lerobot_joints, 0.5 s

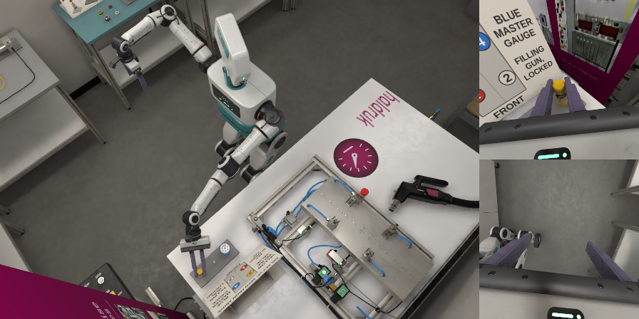R joints -6 124 20 93 -55 99 -167, 379 -441 263, 0 0 -100, 0 -100 0, 128. L joints 72 -2 41 31 99 52 51, 762 503 82, 48 70 -53, 83 -56 0, 26. Torso joints 314. Base. Camera 723 865 1740, -26 -36 -90, -74 67 -6
{"right_j1.pos": -6.2, "right_j2.pos": 124.2, "right_j3.pos": 19.7, "right_j4.pos": 92.8, "right_j5.pos": -55.1, "right_j6.pos": 98.5, "right_j7.pos": -166.6, "right_grip.pos": 100, "left_j1.pos": 71.9, "left_j2.pos": -2.3, "left_j3.pos": 41.5, "left_j4.pos": 30.7, "left_j5.pos": 98.6, "left_j6.pos": 52.1, "left_j7.pos": 51.1, "left_grip.pos": 20, "t1.pos": 314.4, "forward.pos": 0.0, "left.pos": 0.0, "turn_left.pos": 0.0}

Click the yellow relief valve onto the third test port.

{"right_j1.pos": -6.0, "right_j2.pos": 124.1, "right_j3.pos": 19.7, "right_j4.pos": 92.9, "right_j5.pos": -55.1, "right_j6.pos": 98.6, "right_j7.pos": -166.6, "right_grip.pos": 100, "left_j1.pos": 74.7, "left_j2.pos": -5.3, "left_j3.pos": 43.8, "left_j4.pos": 40.9, "left_j5.pos": 100.2, "left_j6.pos": 57.5, "left_j7.pos": 40.7, "left_grip.pos": 0, "t1.pos": 314.5, "forward.pos": 0.0, "left.pos": 0.0, "turn_left.pos": 0.0}
